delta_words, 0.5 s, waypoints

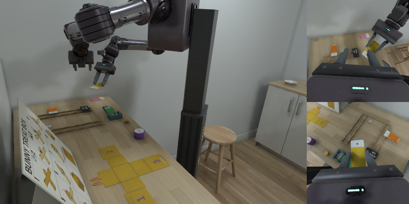R -283 390 1200, -26 74 -62, -92 0 39, 44. L -343 289 1121, -17 71 69, 97 0 24, 59. Base. Camera 1379, 2 38 93, 100 -5 0

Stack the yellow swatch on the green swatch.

R right 45 down 63 near 28 ccw 32 close 12 L right 1 near 2
